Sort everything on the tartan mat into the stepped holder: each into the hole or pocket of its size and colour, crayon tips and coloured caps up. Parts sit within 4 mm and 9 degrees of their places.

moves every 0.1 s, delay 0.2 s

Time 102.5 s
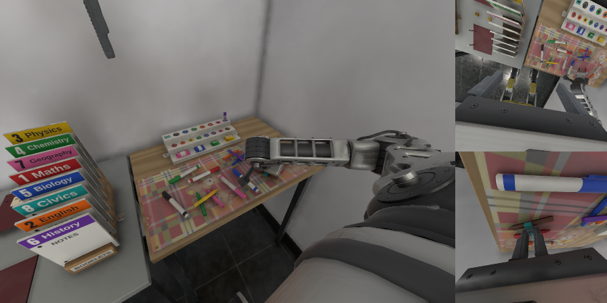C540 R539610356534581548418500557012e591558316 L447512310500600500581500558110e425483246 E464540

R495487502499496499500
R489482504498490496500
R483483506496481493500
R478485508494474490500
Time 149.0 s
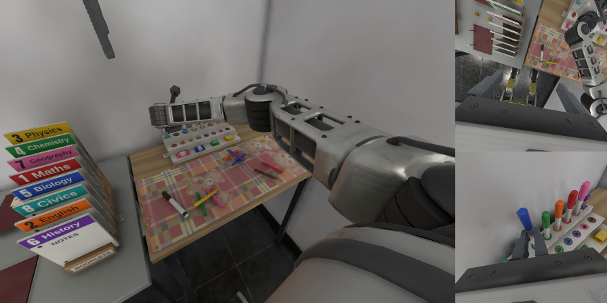C540 R456583403500550587600500500013e522538334 L447512310500600500581500558110e425483246 E464540

R501511500e499503499
R500512501e497508499
R500514500e498507498
R499513500e496505498
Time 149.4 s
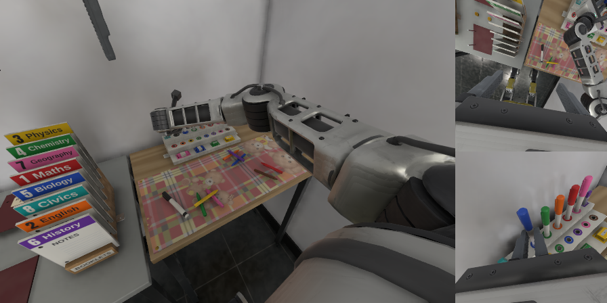C540 R456588403500550587600500500013e521540333 L447512310500600500581500559110e425483246 E464540

R499508500e498501498
R500505499e500500499
hold
hold
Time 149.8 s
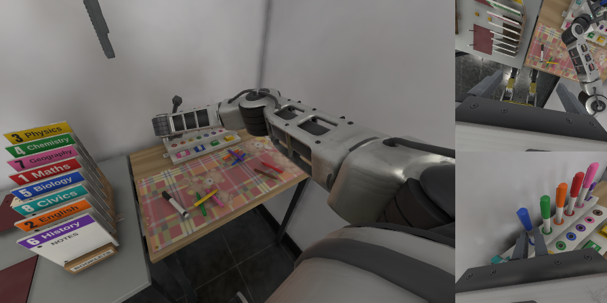C540 R456591403500550587600500500013e520541332 L447512310500600500581500558110e425483246 E464540

hold
R500500501500500500515
hold
hold
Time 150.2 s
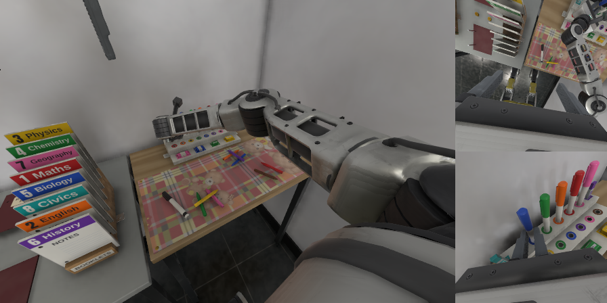C540 R456592403500550587600500500028e520541332 L447512310500600500581500558110e425483246 E464540

hold
R500498494
R500493485499500499500
R501490474494500495500
